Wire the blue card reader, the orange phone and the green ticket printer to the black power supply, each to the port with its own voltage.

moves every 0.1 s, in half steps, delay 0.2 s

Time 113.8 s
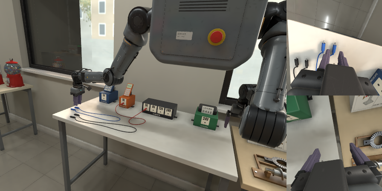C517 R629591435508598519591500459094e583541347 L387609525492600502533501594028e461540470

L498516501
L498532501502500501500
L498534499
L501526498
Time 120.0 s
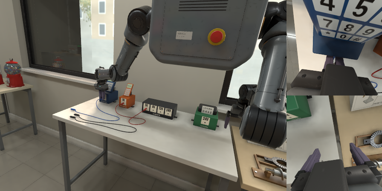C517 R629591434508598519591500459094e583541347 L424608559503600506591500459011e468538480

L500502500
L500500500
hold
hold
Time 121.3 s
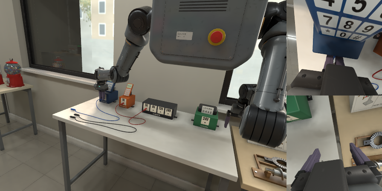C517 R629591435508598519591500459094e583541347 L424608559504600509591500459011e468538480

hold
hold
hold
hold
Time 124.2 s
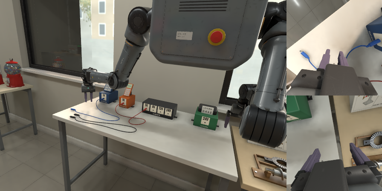C517 R629591435508598519591500459094e583541347 L402606535496600508590500543028e468545467

L467506469500464500500
L467506469500464500500
L470504468500462500500
L470504468500462500500
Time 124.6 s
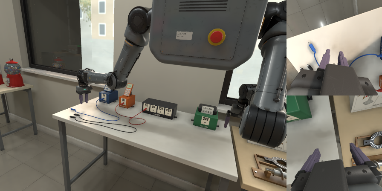C517 R629591435508598519591500459094e583541347 L395607528495600507574500567028e466544466

L470506468499464502500
L467506469499464502500
L469504470500464500500
L474502476500470500500
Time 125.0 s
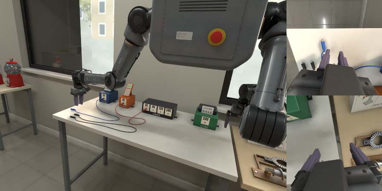C517 R629591435508598519591500459094e583541347 L388608521492600505552500585028e464544464

L483502480500478500500
L491502489500488500500
hold
hold
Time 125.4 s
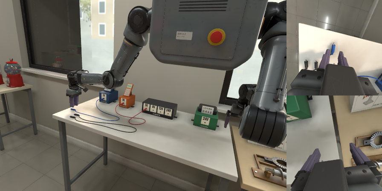C517 R629591435508598519591500459094e583541347 L383609516492600503534500594028e462543464

hold
L499516502
L499530502
L500530500
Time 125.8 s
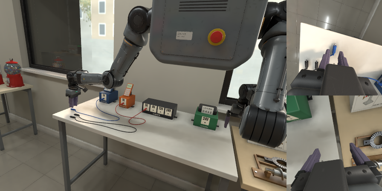C517 R629591435508598519591500459094e583541347 L383611516492600503533500594028e461543465

L500526500
L500516500
hold
hold
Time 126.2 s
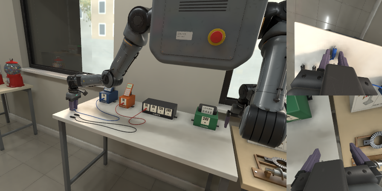C517 R629591435508598519591500459094e583541347 L383616516492600503533500594028e461542466

L501500498498500499472
hold
hold
hold
hold
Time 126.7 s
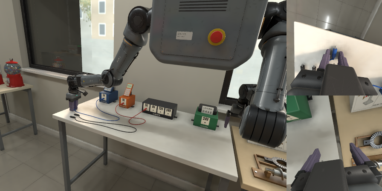C517 R629591435508598519591500459094e583541347 L383616516492600502533500594028e460542466

hold
hold
hold
L504480501500504500500
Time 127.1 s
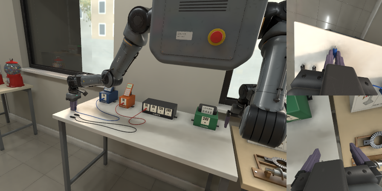C517 R629591435508598519591500459094e583541347 L383616516492600502533500594011e460542466

L511462497500512500500
L533460479500522500500
L558466465500528500500
L585482467500532500500
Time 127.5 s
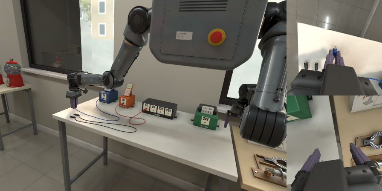C517 R629591435508598519591500459094e583541347 L386609514492600503542500591011e465545461

L599492481501534498500
L606498494499534498500
L606500502498534499500
L605502504500534500500
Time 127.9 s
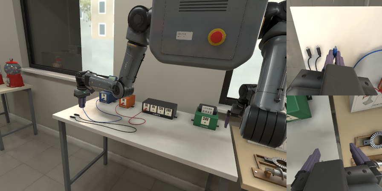C517 R629591435508598519591500459094e583541347 L407606510493600505563500578011e481553450

L607502507501534498500
L606502508501534498500
L604500508500534500500
L605500506500534500500
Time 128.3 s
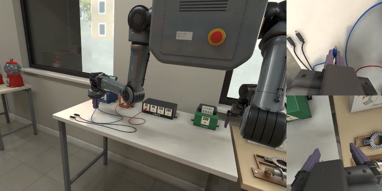C517 R629591435508598519591500459094e583541347 L430607511495600507581500558011e494556441

L605500504501534498500
L605500504501534498500
L604502502498534499500
L605502498498534499500
